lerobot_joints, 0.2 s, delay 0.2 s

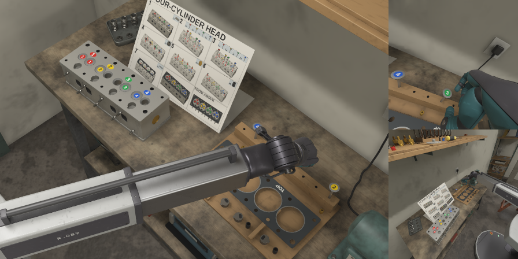R joints 11 88 226 21 -54 -16, 854 -69 138, 0 21 -98, 100 4 1, 19, tips 17 21 105, 17 75 106, 6 36 86, -8 31 78, -18 32 70. Torso joints 708. Base. Camera 266 -555 1274, 29 51 -81, 87 -50 0
{"j1.pos": 10.6, "j2.pos": 87.7, "j3.pos": 226.2, "j4.pos": 21.3, "j5.pos": -54.0, "j6.pos": -16.1, "grip.pos": 21, "thumb_x.pos": 17.0, "thumb_y.pos": 21.2, "thumb_z.pos": 104.8, "index_x.pos": 17.1, "index_y.pos": 74.6, "index_z.pos": 105.7, "middle_x.pos": 5.9, "middle_y.pos": 36.3, "middle_z.pos": 86.5, "ring_x.pos": -8.3, "ring_y.pos": 31.3, "ring_z.pos": 78.1, "little_x.pos": -18.1, "little_y.pos": 32.4, "little_z.pos": 70.2, "t1.pos": 707.8, "forward.pos": 0.0, "left.pos": 0.0, "turn_left.pos": 0.0}

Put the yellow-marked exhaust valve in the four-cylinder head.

{"j1.pos": 16.5, "j2.pos": 87.5, "j3.pos": 290.9, "j4.pos": 24.0, "j5.pos": -55.6, "j6.pos": -20.9, "grip.pos": 20, "thumb_x.pos": 16.6, "thumb_y.pos": 20.5, "thumb_z.pos": 105.4, "index_x.pos": 17.1, "index_y.pos": 74.5, "index_z.pos": 105.7, "middle_x.pos": 5.9, "middle_y.pos": 36.3, "middle_z.pos": 86.6, "ring_x.pos": -8.3, "ring_y.pos": 31.2, "ring_z.pos": 77.6, "little_x.pos": -17.8, "little_y.pos": 32.8, "little_z.pos": 69.9, "t1.pos": 707.8, "forward.pos": 0.0, "left.pos": 0.0, "turn_left.pos": 0.0}
